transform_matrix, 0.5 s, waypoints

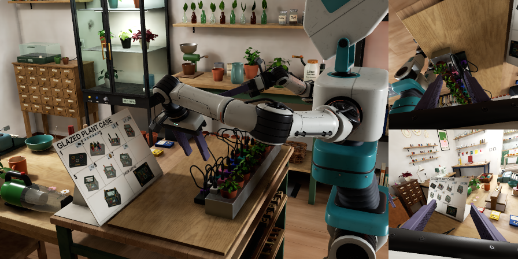R 524 -47 306, 74 62 -25, 54 -78 -32, 90. L 438 347 237, -9 -47 -88, 98 -20 1, 57. Base. Camera -57 1386 721, 41 -85 -33, -90 -43 -3
right matrix: 0.392 0.541 0.744 0.524 -0.101 -0.779 0.619 -0.047 0.914 -0.318 -0.250 0.306; gripper: 0.090
left matrix: 0.180 0.979 -0.091 0.438 0.859 -0.201 -0.472 0.347 -0.480 0.006 -0.877 0.237; gripper: 0.057
base: 0.000 0.000 0.000

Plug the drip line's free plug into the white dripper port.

right matrix: 0.391 0.541 0.745 0.524 -0.101 -0.779 0.618 -0.046 0.915 -0.317 -0.250 0.306
left matrix: 0.180 0.979 -0.094 0.469 0.859 -0.203 -0.469 0.396 -0.479 0.004 -0.878 0.289; gripper: 0.090
